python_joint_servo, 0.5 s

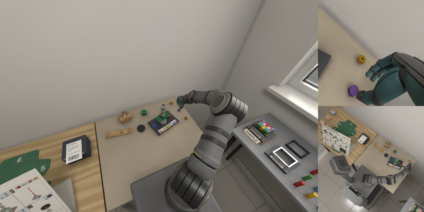R joints 63 56 35 89 -7 12 -37, 533 -267 54, 4 2 -100, 100 -9 3, 31, tips 13 18 105, 18 61 106, 4 61 105. Torso joints 578. Base. Camera 12 126 749, 62 -27 -74, -40 -92 0
arm.servo_j([1.106, 0.971, 0.613, 1.551, -0.117, 0.205, -0.654])
arm.gripper.move(0.031)
arm.move_thumb(0.013, 0.018, 0.105)
arm.move_index(0.018, 0.061, 0.106)
arm.move_middle(0.004, 0.061, 0.105)
torso.move(0.578)
base.move(0.000, 0.000, 0.000)

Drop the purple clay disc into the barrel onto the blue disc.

arm.servo_j([1.181, 1.110, 0.721, 1.456, -0.188, 0.311, -0.836])
